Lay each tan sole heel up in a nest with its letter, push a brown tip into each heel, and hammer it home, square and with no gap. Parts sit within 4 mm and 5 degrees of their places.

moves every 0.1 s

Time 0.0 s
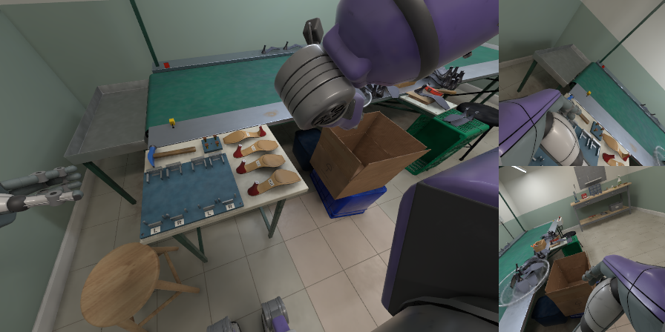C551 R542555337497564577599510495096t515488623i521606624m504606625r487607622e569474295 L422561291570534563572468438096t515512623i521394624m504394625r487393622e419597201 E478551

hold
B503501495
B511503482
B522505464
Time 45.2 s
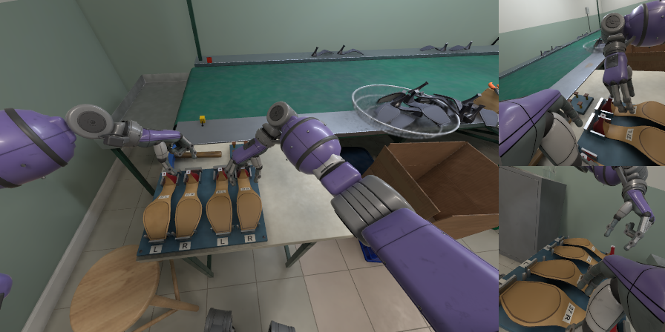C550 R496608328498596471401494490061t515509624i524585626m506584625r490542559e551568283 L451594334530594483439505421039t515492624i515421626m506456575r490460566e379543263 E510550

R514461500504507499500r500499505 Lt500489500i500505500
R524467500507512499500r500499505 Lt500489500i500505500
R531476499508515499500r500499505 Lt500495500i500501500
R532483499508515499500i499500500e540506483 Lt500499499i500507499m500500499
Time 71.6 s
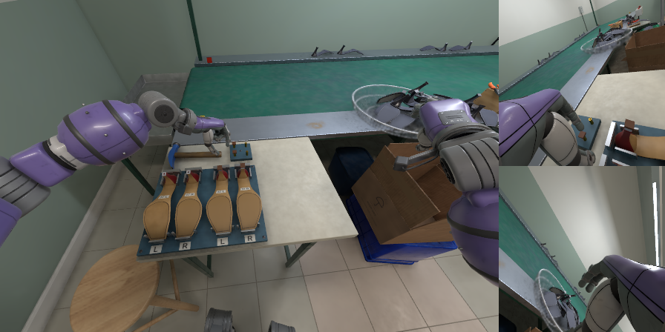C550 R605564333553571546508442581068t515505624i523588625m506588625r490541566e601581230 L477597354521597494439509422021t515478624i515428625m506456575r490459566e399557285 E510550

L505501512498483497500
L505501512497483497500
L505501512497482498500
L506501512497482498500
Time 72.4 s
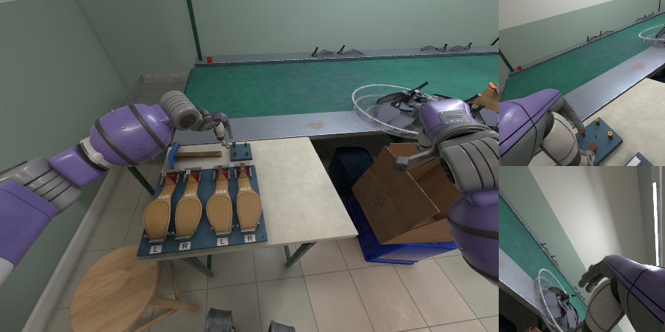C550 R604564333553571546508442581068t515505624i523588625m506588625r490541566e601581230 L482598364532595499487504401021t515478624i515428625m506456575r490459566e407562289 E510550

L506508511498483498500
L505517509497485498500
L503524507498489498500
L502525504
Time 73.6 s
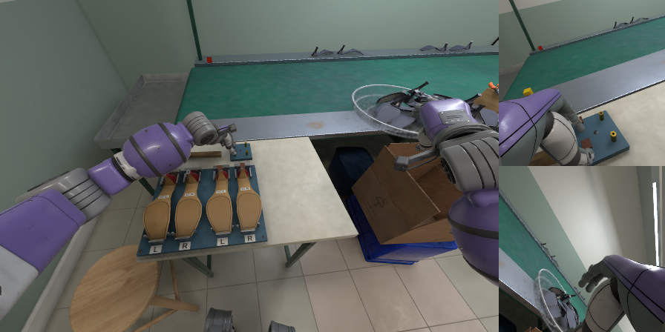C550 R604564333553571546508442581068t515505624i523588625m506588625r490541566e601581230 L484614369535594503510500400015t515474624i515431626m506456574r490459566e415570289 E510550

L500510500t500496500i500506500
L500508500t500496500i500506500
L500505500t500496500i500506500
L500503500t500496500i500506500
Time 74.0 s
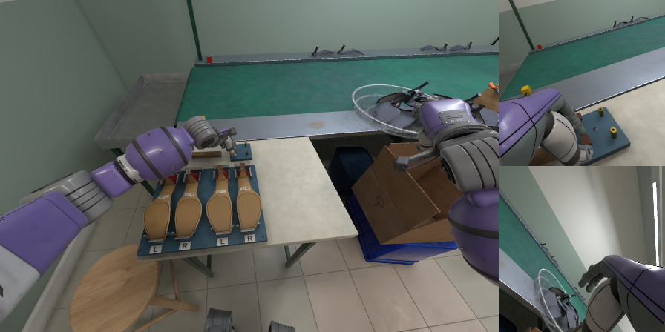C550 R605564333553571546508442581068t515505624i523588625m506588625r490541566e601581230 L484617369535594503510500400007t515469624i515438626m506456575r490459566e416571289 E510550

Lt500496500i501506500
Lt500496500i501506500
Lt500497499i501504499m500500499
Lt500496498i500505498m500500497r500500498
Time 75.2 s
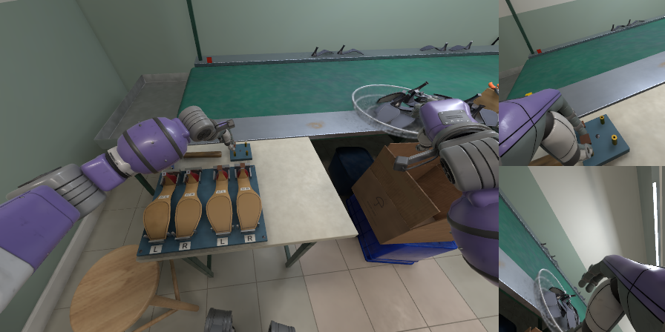C550 R604564333553571547508442581068t515505624i523588625m506588625r490541566e601581230 L483608368534594503506501400005t515468624i516441626m507456570r490459561e414568290 E510550

L490476493502513502500
L487486491502516503500
L486493491502518503500
L486496491502518503500
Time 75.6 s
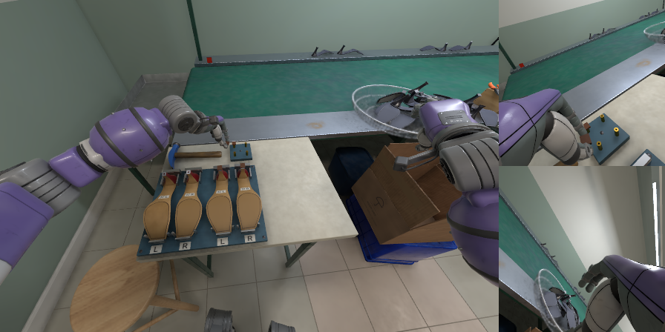C550 R605565333553571547508442581068t515505624i523588625m506588625r490541566e601581230 L478602365530595498483504402005t515468625i516441626m507456569r490459561e406562288 E510550

L486498491502518503500
L486498491503518503500
L486498491503518503500
L486499490502518503500
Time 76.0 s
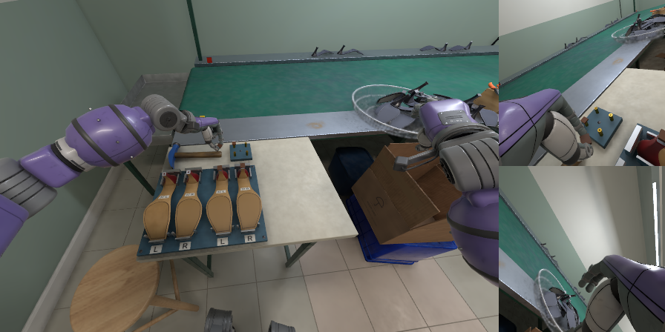C550 R605565333553571547508442581068t515505624i523588625m506588625r490541566e601581230 L471601360525597495457506410005t515468625i516441626m507456569r490459561e400558285 E510550

L486498490502518503500
L486498491502518503500
L487498491502518503500
L487498490503518503500
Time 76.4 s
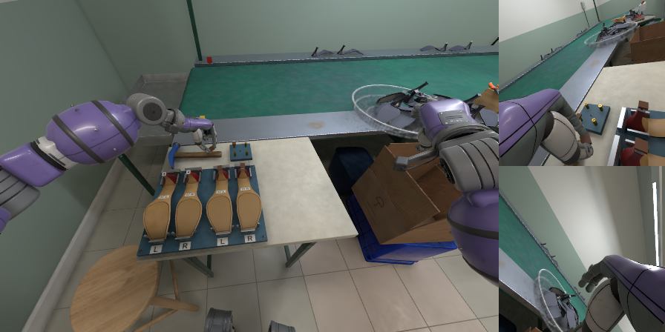C550 R605565333553571546508442581068t515505624i523588625m506588625r490541566e601581230 L465600356519598493434507425005t515468625i516441626m507456569r490459561e396555283 E510550

L486499490503518503500
L486499490502518503500
L487498490502518503500e496494499
L486498490502518503500
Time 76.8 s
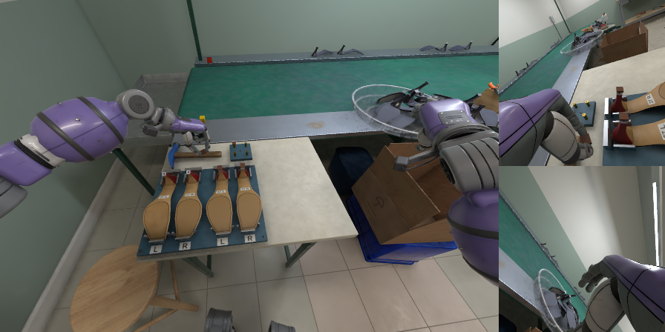C550 R604564333553571546508442581068t515505624i523588625m506588625r490541566e601581230 L459599352512599493417506445005t515468625i516441626m507456569r490459561e394553281 E510550

L486498491502517503500
L487499490503517503500t502496499i500504499
L487499490503517504500
L486499489502518504500
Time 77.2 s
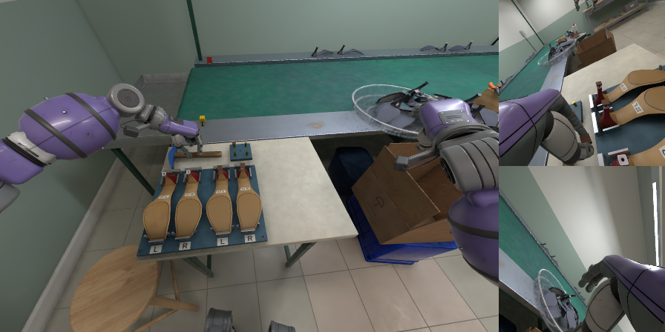C550 R605564333553571547508442581068t515505624i523588625m506588625r490541566e601581230 L453599348506600494405503469005t517468625i516441626m507456569r490459561e393552281 E510550

L486499488502518503500
L488501485502517503500
L493504482501511502500t499496499
L498506481500505501500
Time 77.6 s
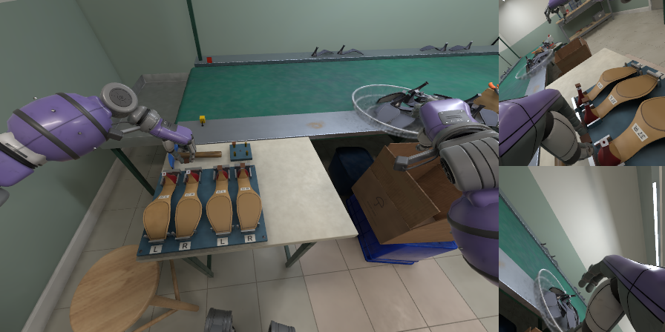C550 R605564333553571546508442581068t515505624i523588625m506588625r490541566e601581230 L449600341501600496401501489005t516468625i516440626m507456569r490459561e391551279 E510550

L500504487500502501500
hold
hold
hold
L501502497500501499500
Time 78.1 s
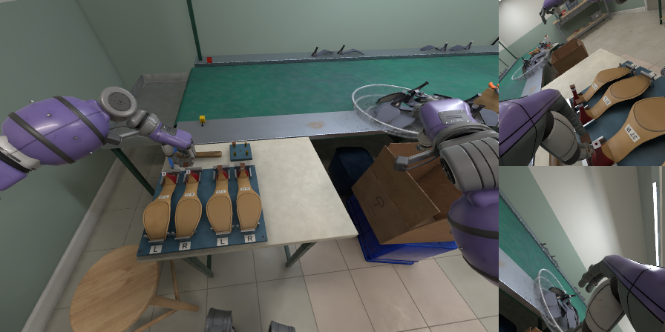C550 R605564333553571546508442581068t515505624i523588625m506588625r490541566e601581230 L449601339500600496401500490005t516468625i516440626m507456569r490459561e389551277 E510550

L501504493501501499500
L501504492501501500500
L500504493
L500504496
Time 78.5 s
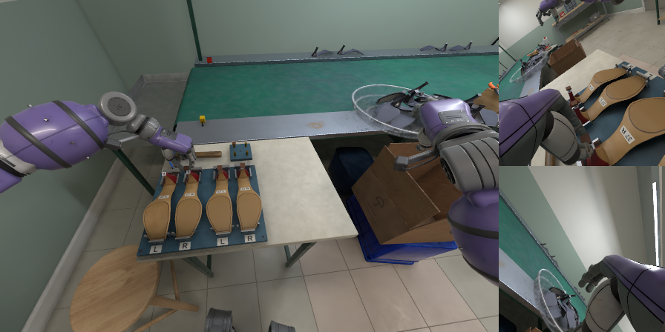C550 R605564333553571546508442581068t515505624i523588625m506588625r490541566e601581230 L449602336501600497400501491005t516468625i516440626m507456569r490459561e388551275 E510550

L500504500
L500503501
L500503501
L500503501
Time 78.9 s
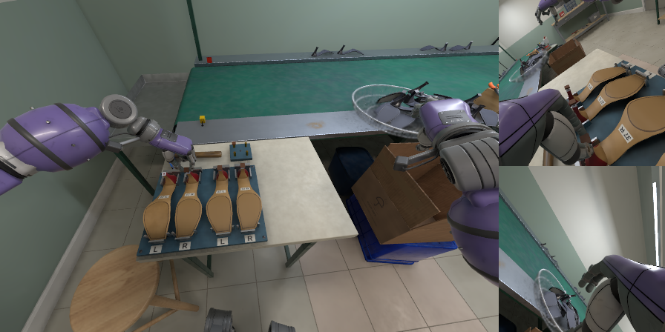C550 R604564333553571546508442581068t515505624i523588625m506588625r490541566e601581230 L449604336501600497400501491005t516468625i516440626m507456569r490459561e388551275 E510550

L500504501
L500504501
L500504501
hold
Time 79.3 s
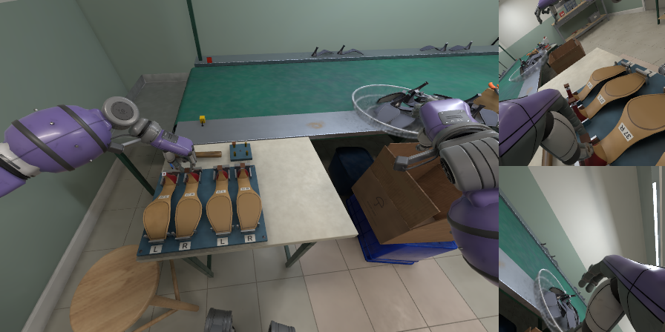C550 R604564333553571547508442581068t515505624i523588625m506588625r490541566e601581230 L449605336501600497400501491005t516468625i516441626m507456569r490459561e388552275 E510550

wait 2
Lt500497499i501503499
Lt500499500i500501500
Lt500501500i500499500
Lt500501500i499498500
Lt500502500i500498500
Lt500503500i499497500
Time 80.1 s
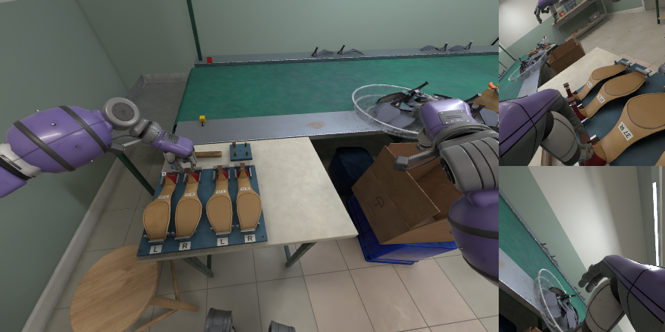C550 R604564333553571546508442581068t515505624i523588625m506588625r490541566e601581230 L449605336501600497400501491007t516469625i515439626m507456569r490459561e388552275 E510550

Lt500506500i499493500m500500501r500500501
Li500492500m500500502r500500503
Li500494500m500501503r500501504
Lm499501503
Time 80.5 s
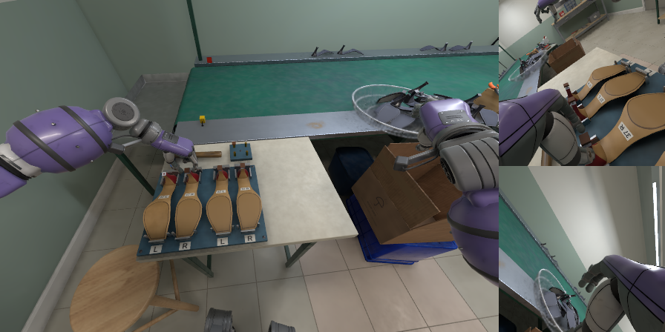C550 R605564333553571546508442581068t515505624i523588625m506588625r490541566e601581230 L449605336501600497400501491016t516475625i515431626m507456571r490460564e388552275 E510550

Lm499500503r500500502
hold
Li500501500m500500502
Lm500500501
L500499500
L500496500
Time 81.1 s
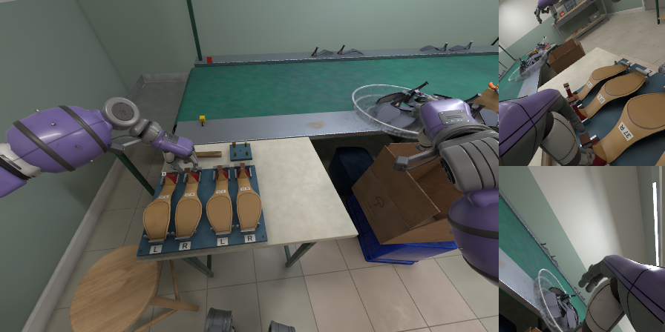C550 R605564333553571546508442581068t515505624i523588625m506588625r490541566e601581230 L449605336501600497400501491017t516475625i515431626m506457574r490460566e388552275 E510550

L498492500
L493490496
L488490492
L487494494
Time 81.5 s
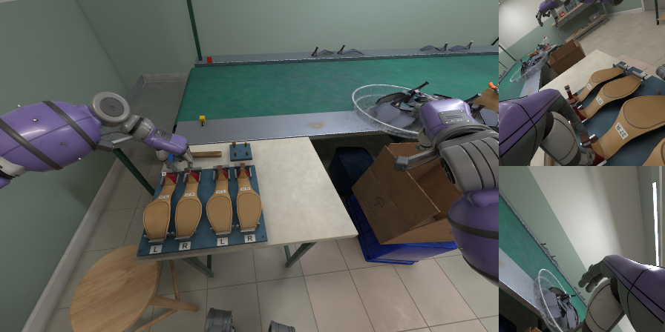C550 R605564333553571547508442581068t515505624i523588625m506588625r490541566e601581230 L445601334501600497400501491017t516475625i515431626m506457574r490460566e386550273 E510550

L491499498
L495503501
L498505502e500498501
L499506502
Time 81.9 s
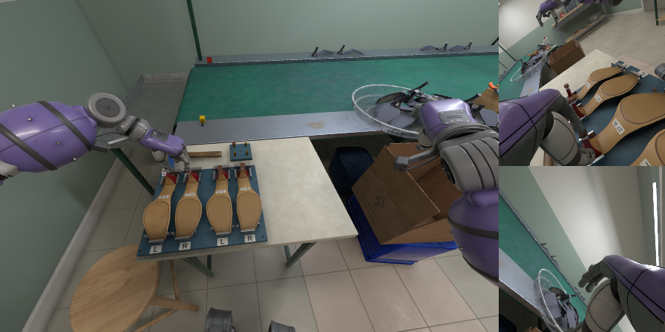C550 R605564333553571546508442581068t515505624i523588625m506588625r490541566e601581230 L444602335501600497400501491016t516475625i516432626m506457574r490460566e385549272 E510550

L498507502
L499507502t499500500
Li499499499
hold
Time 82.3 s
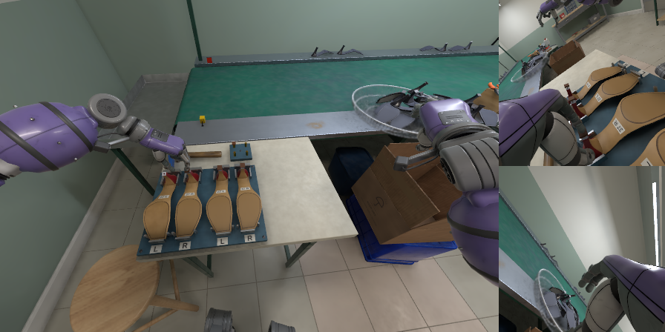C550 R604564333553571547508442581068t515505624i523588625m506588625r490541566e601581230 L443602335502600497400502492016t515475625i516432625m506457574r490460566e385549273 E510550

hold
L499494501500499501500t500503500i498496500
L501484504499497500500i498495501
L508482510499491499500i499497501
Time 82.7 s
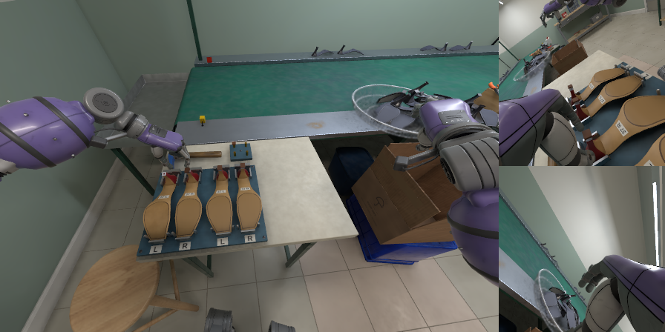C550 R605564333553571546508442581068t515505624i523588625m506588625r490541566e601581230 L444598336502600497401502488021t515478625i514428625m506457574r490460566e385548273 E510550

L513489516498485498500i500499501
L515496518497482497500i501501500
L515499519497482497500
L515501519498482497500
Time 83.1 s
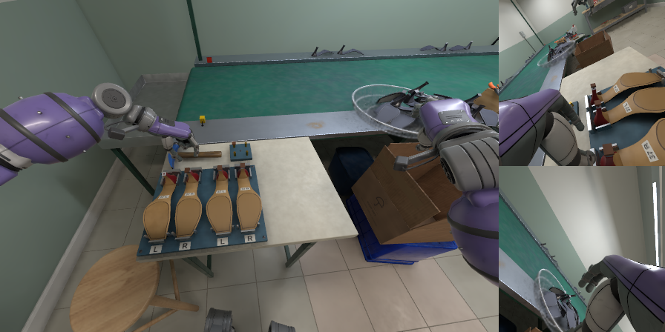C550 R605564333553571546508442581068t515505624i523588625m506588625r490541566e601581230 L451596344507600494407504463021t515478625i515428625m506457574r490460566e388549276 E510550

L515501518498482497500
L515501518498482497500
L515501518498483497500
L515501519498482496500
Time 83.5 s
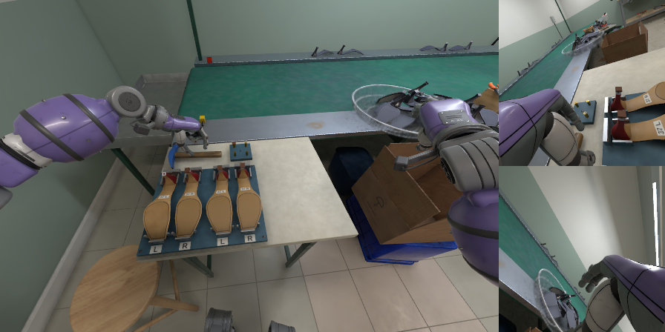C550 R604564333553571546508442581068t515505624i523588625m506588625r490541566e601581230 L458597352514599493421507439021t515478625i515428625m506457574r490460566e391552279 E510550

L515501519498482497500
L515501518497483497500e509501510
L515501518497482497500
L515500518498482497500
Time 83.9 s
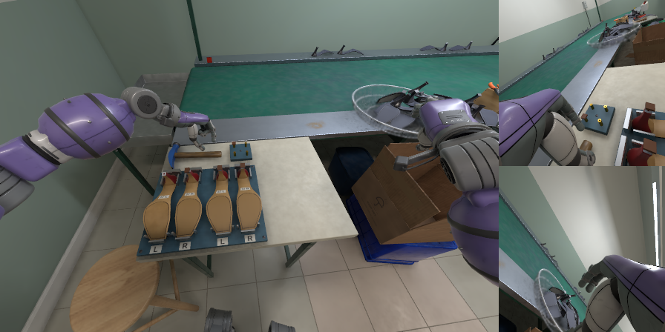C550 R604564333553571546508442581068t515505624i523588625m506588625r490541566e601581230 L464597360520598493440507420021t515478625i515428625m506457574r490460566e396553284 E510550

L515501517498482497500
L515501518498482497500
L516501519498482497500
L515501518498482497500
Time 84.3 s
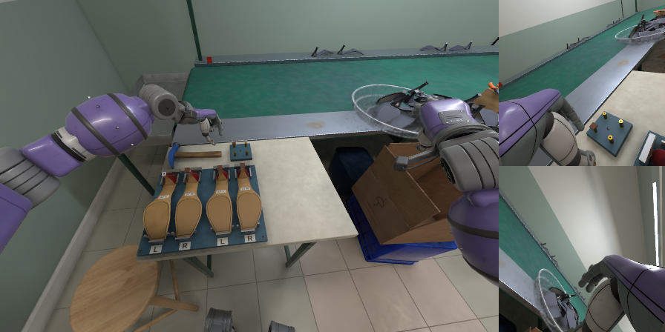C550 R604564333553571546508442581068t515505624i523588625m506588625r490541566e601581230 L471598368526596496463506407021t515478625i515428625m506457574r490460566e402555288 E510550

L515501517497482497500
L515501518497482497500
L516501519498482497500
L516503518498482497500
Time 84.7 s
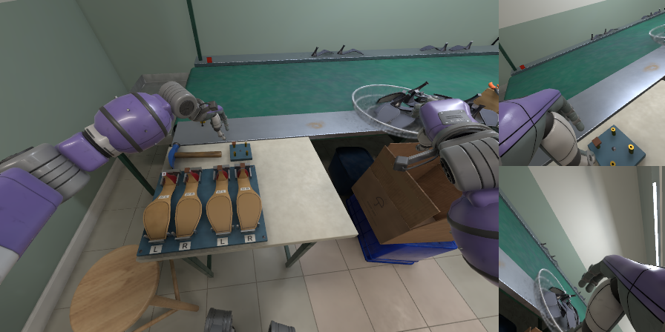C550 R604564333553571546508442581068t515505624i523588625m506588625r490541566e601581230 L478598375531595499489503401021t515478625i515428625m506457574r490460566e410558293 E510550

L515507517498482497500
L512517514498485497500
L509526510499490498500e517509504
L504528505500495500500
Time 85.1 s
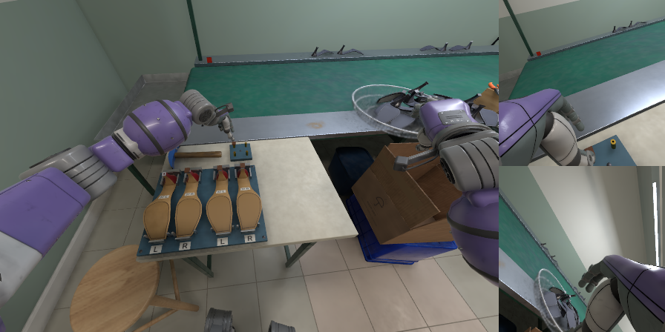C550 R604564333553571546508442581068t515505624i523588625m506588625r490541566e601581230 L483606381534594503508500400021t515478625i515428625m506457574r490460566e419562296 E510550

L501523501500498500500
L500514499
L500504500
hold
hold
